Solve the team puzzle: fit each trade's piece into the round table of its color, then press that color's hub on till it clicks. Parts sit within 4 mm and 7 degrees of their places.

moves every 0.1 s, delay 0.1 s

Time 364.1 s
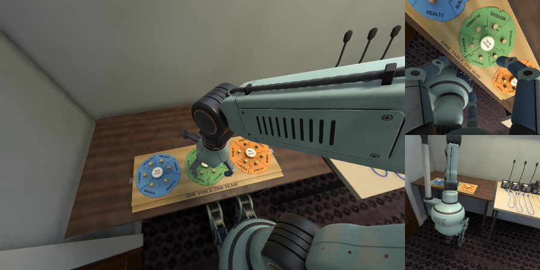C556 R506605292500600499586500551099t500443647i550529647m450529647e563503240 E488556

hold
hold
hold
hold
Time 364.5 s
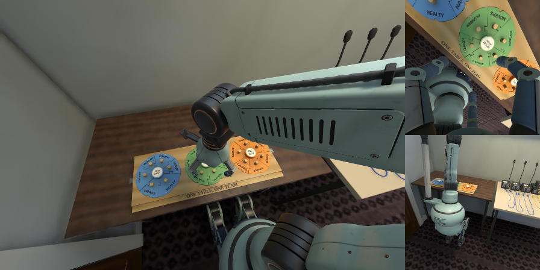C556 R506605292500600499586500551099t500443647i550529647m450529647e563503240 E488556

done
